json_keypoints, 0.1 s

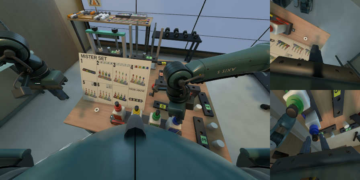R 269 -186 183, -17 -35 -92, 89 -46 1, 30. L 334 303 232, 1 0 -100, -1 100 0, 0. Base. Head 0 50. Camera 107 0 547, 64 0 -77, 0 -100 0
{"right": {"points": [289.8, -144.3, 293.5, 246.7, -174.7, 182.8, 291.4, -197.8, 183.2]}, "left": {"points": [332.8, 302.9, 351.5, 333.6, 313.2, 231.5, 333.8, 293.2, 231.5]}, "base": [0.0, 0.0, 0.000], "head": [0.001, 0.873]}

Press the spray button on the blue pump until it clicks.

{"right": {"points": [283.2, -157.5, 299.1, 247.0, -174.9, 183.3, 291.7, -198.1, 183.7]}, "left": {"points": [332.6, 302.6, 351.6, 333.5, 313.0, 231.6, 333.6, 292.8, 231.6]}, "base": [-0.1, 0.0, 0.000], "head": [0.001, 0.872]}
